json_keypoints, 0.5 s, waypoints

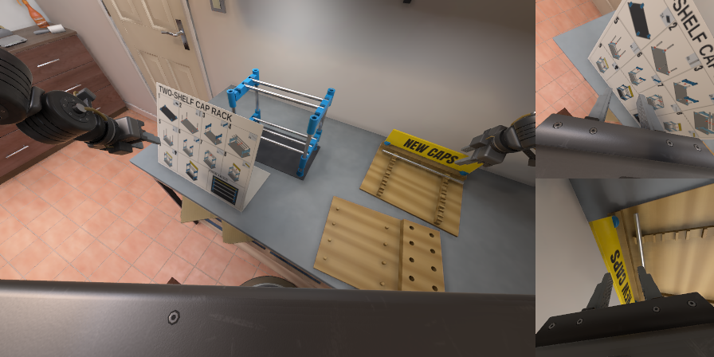R 588 -675 133, 41 -13 -90, -76 50 -42, 44. L 515 356 243, 57 -6 -82, 17 -97 19, 44. Base. Head 1 54. Camera 141 2 613, 57 1 -82, 2 -100 0
{"right": {"points": [538.3, -659.6, 240.9, 612.4, -691.0, 146.3, 563.6, -659.1, 119.3]}, "left": {"points": [447.0, 364.0, 341.4, 520.6, 325.4, 249.2, 509.9, 387.1, 236.9]}, "base": [0.0, 0.0, 0.000], "head": [0.025, 0.950]}

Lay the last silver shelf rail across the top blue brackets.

{"right": {"points": [544.5, -642.4, 216.4, 609.9, -661.9, 116.2, 584.0, -644.8, 101.8]}, "left": {"points": [446.9, 364.2, 341.4, 520.5, 325.5, 249.2, 509.9, 387.2, 236.9]}}
